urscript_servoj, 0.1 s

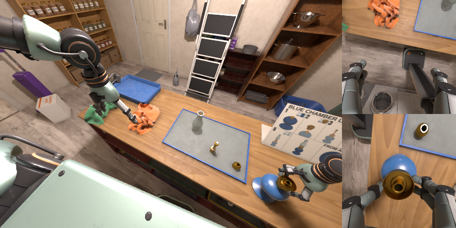R joints -6 63 117 63 -96 17, 381 -419 169, 0 0 -100, 99 13 -1, 52, tips 0 -37 145, 12 33 146, -12 32 146. L joints 8 135 138 -51 64 -55, 321 312 405, 0 0 -100, 0 -100 0, 126, tips 0 75 145, 12 -74 147, -12 -74 147. Torso joints 800. Base. Camera 124 26 738, 62 22 -76, 33 -94 0
servoj([-0.1121, 1.1066, 2.0494, 1.1031, -1.6829, 0.2970]) # right
rq_move(149) # right
set_thumb([0.000, -0.037, 0.145]) # right
set_index([0.012, 0.033, 0.146]) # right
set_middle([-0.012, 0.032, 0.146]) # right
servoj([0.1345, 2.3608, 2.4082, -0.8835, 1.1230, -0.9526]) # left
rq_move(0) # left
set_thumb([0.000, 0.075, 0.145]) # left
set_index([0.012, -0.074, 0.147]) # left
set_middle([-0.012, -0.074, 0.147]) # left
set_torso([0.800])
set_base([0.000, 0.000, 0.0000])

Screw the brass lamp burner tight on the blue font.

servoj([-0.1199, 1.1084, 2.0464, 1.1020, -1.6665, 0.7586]) # right
rq_move(179) # right
set_thumb([0.000, -0.009, 0.138]) # right
set_index([0.012, 0.012, 0.141]) # right
set_middle([-0.012, 0.012, 0.141]) # right
servoj([0.1298, 2.3710, 2.4051, -0.8759, 1.1159, -0.9594]) # left
set_base([0.000, 0.000, -0.0002])
